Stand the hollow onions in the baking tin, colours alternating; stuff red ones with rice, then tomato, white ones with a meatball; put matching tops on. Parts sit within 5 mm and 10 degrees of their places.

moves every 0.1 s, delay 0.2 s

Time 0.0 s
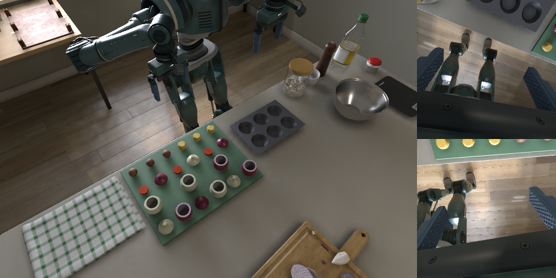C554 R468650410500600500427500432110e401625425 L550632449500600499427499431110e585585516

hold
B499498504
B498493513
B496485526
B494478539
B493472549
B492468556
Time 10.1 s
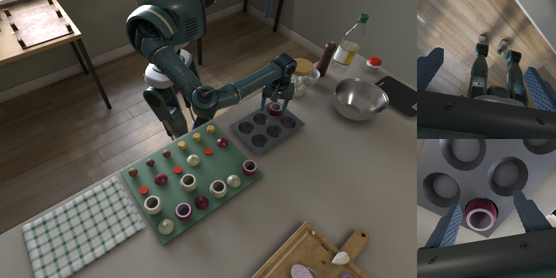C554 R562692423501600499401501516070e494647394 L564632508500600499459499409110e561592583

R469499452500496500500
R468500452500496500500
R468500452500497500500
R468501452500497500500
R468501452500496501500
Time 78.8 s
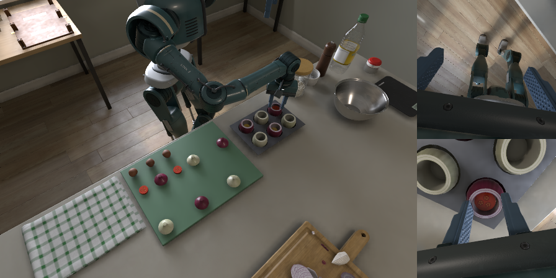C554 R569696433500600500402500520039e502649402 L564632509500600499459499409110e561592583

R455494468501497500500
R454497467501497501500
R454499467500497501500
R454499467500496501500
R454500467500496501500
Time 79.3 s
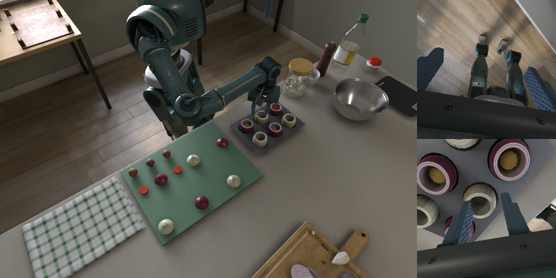C554 R547691419500600500401500515039e483648387 L564632508500600499459499409110e561592583

R454500467500497501500
R454501467500497500500
R455501468500497500500
R454500468501497501500
R455500468501497501500
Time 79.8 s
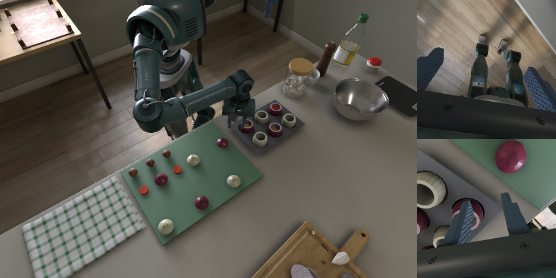C554 R523691402500600500400500509039e455643378 L564632508500600499459499409110e561592583

R455500467500497500500
R455501468500497500500
R455501468500497500500
R455502468500497500500
R456504468500497500500
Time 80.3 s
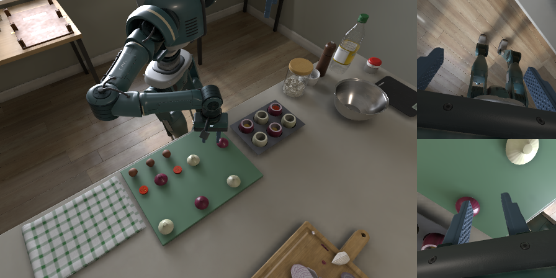C554 R498691385500600500400500503039e426630379 L564632509500600499459499409110e561592583

R456507468500497500500
R459511470500497500500
R463514473500497500500
R475517481500497500500
R486517489500497500500
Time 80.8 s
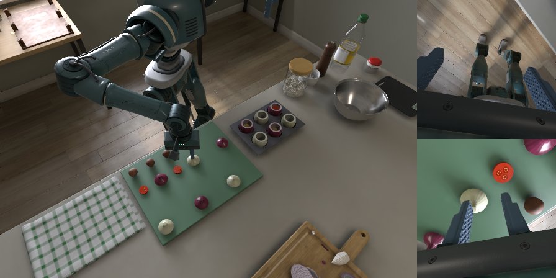C554 R475695370500600500400500497039e407615389 L564632509500600499459499409110e561592583

R495511496
R499504499
hold
hold
R500508500
R500515499
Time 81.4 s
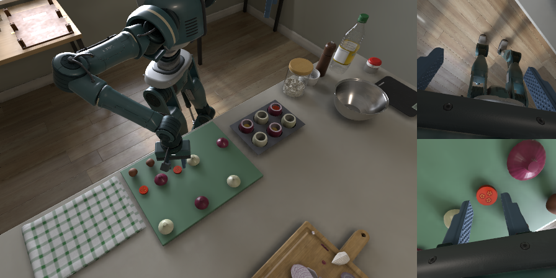C554 R469700366500600500400500494039e406613390 L564632509500600499459499409110e561592583

R500516499
R500512499
R500507500
hold
hold
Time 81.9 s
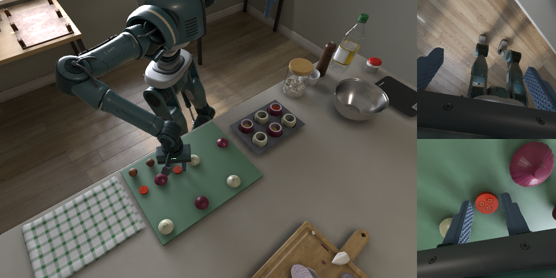C554 R469706365500600500400500494039e407614389 L564632508500600499459499409110e561592583

R500499500500500500495
hold
hold
hold
hold
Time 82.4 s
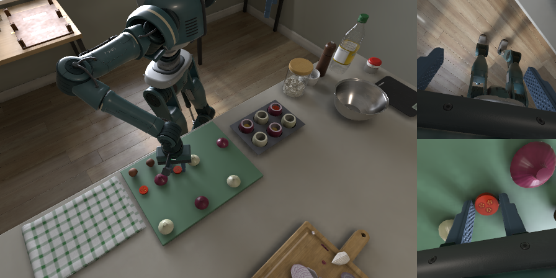C554 R469707365500600500400500494034e408614389 L564632509500600499459499409110e561592583

hold
R500500500500500500497
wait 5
R500487500
R503473501e493498505
R516468508500501500500
R531471516500502501500
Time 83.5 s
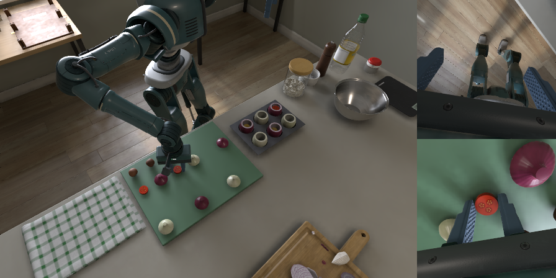C554 R469705365500600500400500494031e407614389 L564632508500600499459499409110e561592583

R543480521500503501500
R548488523500504500500
R548494525500504500500
R548496526500503500500
R549498526500503500500
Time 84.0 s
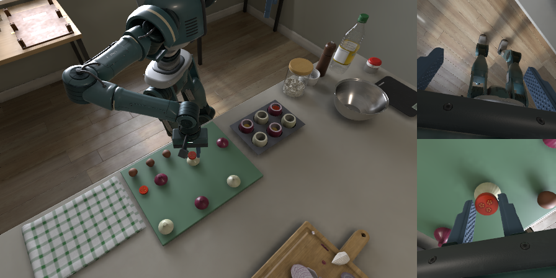C554 R486692373500600500400500498031e413621384 L564632509500600499459499409110e561592583

R549499526500503500500
R548500527500503500500
R549500527500504500500
R548500527500504500500e555519502
R548500527499503500500
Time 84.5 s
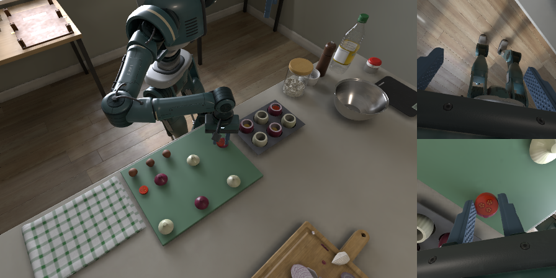C554 R512691386500600500400500505031e438637377 L564632508500600499459499409110e561592583

R549500526499503500500
R550501525500503500500
R551501522500503499500
R551502520500504499500
R549503517500504499500
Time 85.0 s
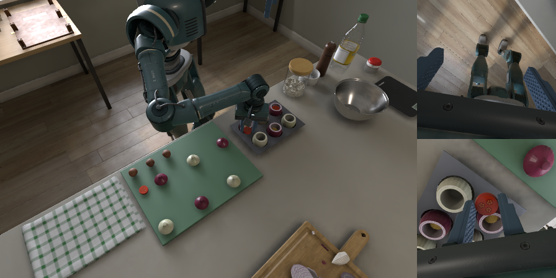C554 R538692399499600500401499511031e467646380 L564632509501600499459499409110e561592583

R545505514500503499500
R535507509500503499500
R523509505500503499500
R511506501500502499500
hold
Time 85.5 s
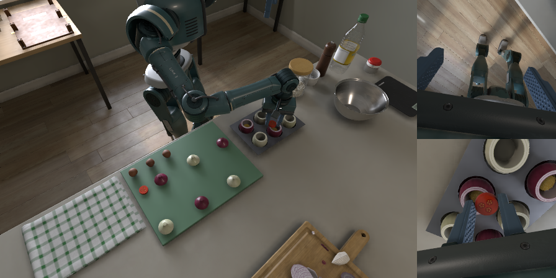C554 R562694407499600500402499517031e490647391 L564632509500600499459499409110e561592583

hold
R500500500
R500501500
R500504499
R500507499
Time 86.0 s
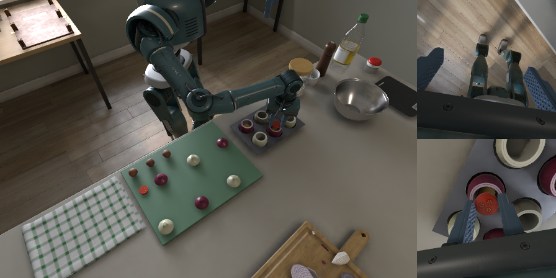C554 R565695407500600500402500519031e492648392 L564632509500600499459499409110e561592583

R500508499
R500506500
hold
R500501500500500500508
hold
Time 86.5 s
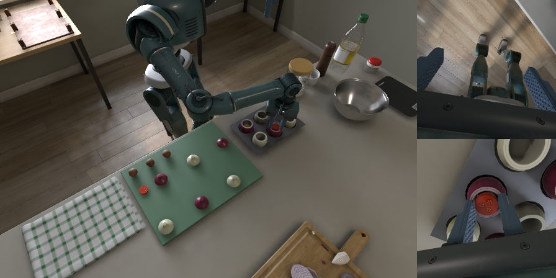C554 R565698407500600500402500519031e491649393 L564632509500600499459499409110e561592583

hold
hold
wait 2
R492492496
R481484490
R466484482500499500500
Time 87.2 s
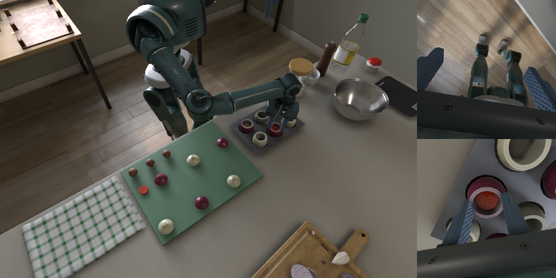C554 R565699407500600500402500519039e491649393 L564632509500600499459499409110e561592583

R455489477500498500500
R449494474500497501500
R448497473500497501500
R448499473500497501500
R448499473500497500500
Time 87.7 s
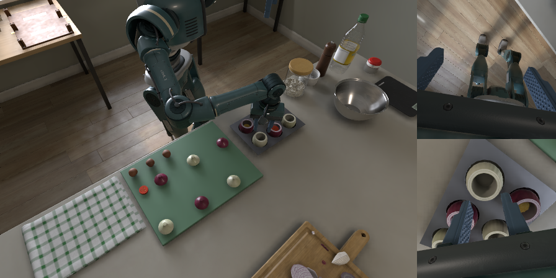C554 R547692398500600500401500517039e474646383 L564632508500600499459499409110e561592583

R449500474501497500500
R449500474501497501500
R449500474500497501500
R449500473500498500500
R449501473500498500500
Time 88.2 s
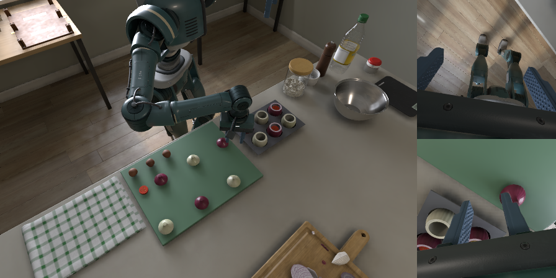C554 R519692385500600500401500511039e445640377 L564632508500600499459499409110e561592583

R450500474500497500500
R450500474501497500500
R450500474501497500500
R450501473
R449501473500498501500
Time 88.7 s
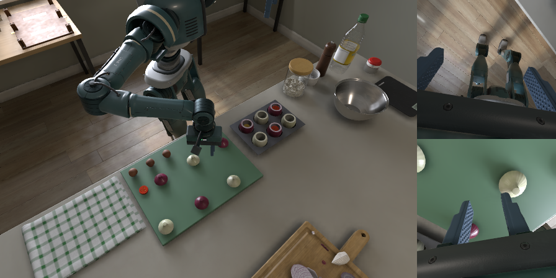C554 R492691372500600500400500506039e418624382 L564632509500600499459499409110e561592583

R449501473500497500500e473478520
R450501474500497500500e475483520
R451503474500497500500
R451506474500497500500
R453510475500497500500
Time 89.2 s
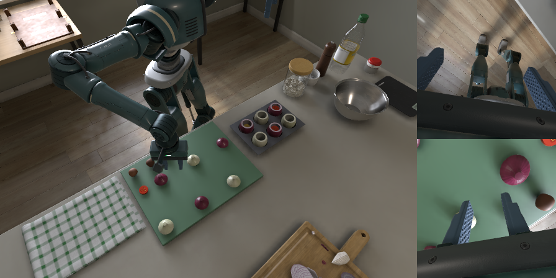C554 R465692358500600500400500501039e403611393 L564632509500600499459499409110e561592583

R458513477499497500500
R471516484499497500500
R483517491500497500500
R494511497
R498504499
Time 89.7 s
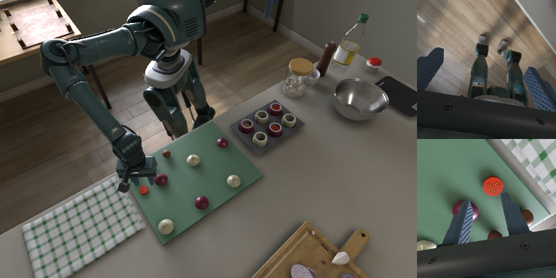C554 R442697347500600500400500495039e398607398 L564632508500600499459499409110e561592583

hold
R500500500
R500502500
R500508499
R499514498
R500515499
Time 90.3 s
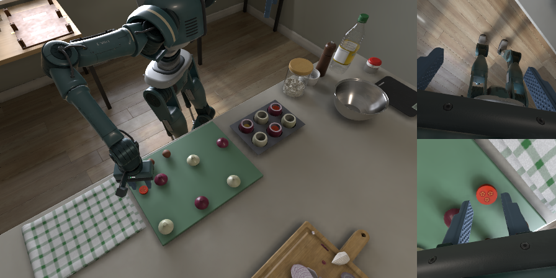C554 R440700346500600500400500494039e398608397 L564632509500600499459499409110e561592583

R500512500
R500507500
hold
hold
R500500500500500500495
